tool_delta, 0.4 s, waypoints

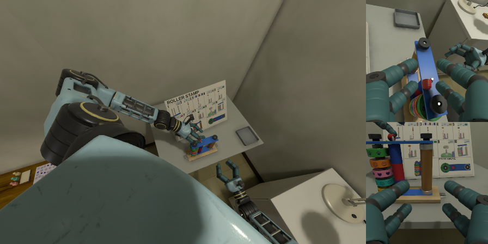R 225 701 156, -35 5 94, 94 0 35, 46, tips 19 -31 131, 19 31 131, -19 31 131, -19 -31 131. L 87 585 278, 81 57 -9, 12 -31 -94, 25, tips 19 20 131, 19 -21 131, -19 -21 132, -19 21 132. Base. Head 39 58. Camera 788, 0 85 53, 100 0 0

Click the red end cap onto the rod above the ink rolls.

R500500500500500500501i500500500m500500500r500500500 L492500514500500500499t500500500i500501500m500500500r500500500 B500500500 E499500
